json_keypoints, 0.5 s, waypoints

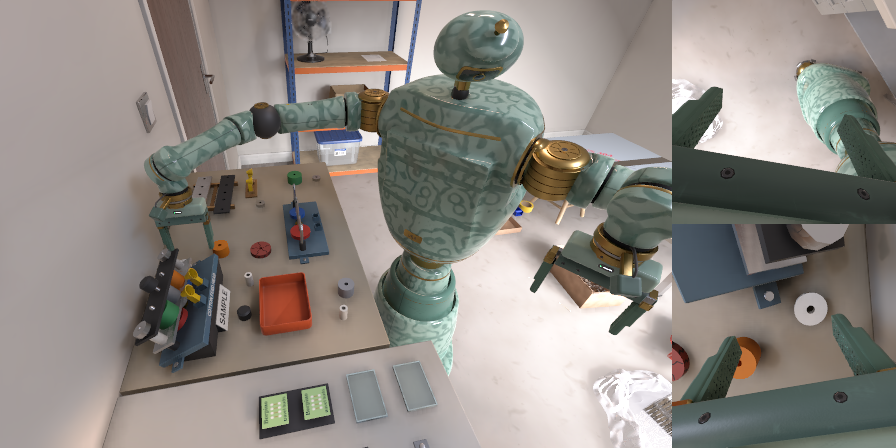R 635 -359 961, 10 16 -98, 81 -59 -1, 87. L 301 380 1087, 0 0 -100, 0 -100 0, 110. Base. Camera 824 312 1528, -57 -52 -63, -69 73 2
{"right": {"points": [623.2, -377.9, 1078.5, 592.4, -327.2, 961.4, 678.3, -390.3, 960.0]}, "left": {"points": [301.3, 379.7, 1207.2, 301.4, 314.8, 1087.2, 301.2, 444.8, 1087.3]}, "base": [0.0, 0.0, 0.000]}

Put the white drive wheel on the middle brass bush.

{"right": {"points": [644.9, -382.8, 1059.7, 614.5, -332.6, 942.2, 701.4, -394.3, 941.7]}, "left": {"points": [301.1, 380.1, 1207.1, 301.1, 315.1, 1087.1, 301.0, 445.1, 1087.1]}}
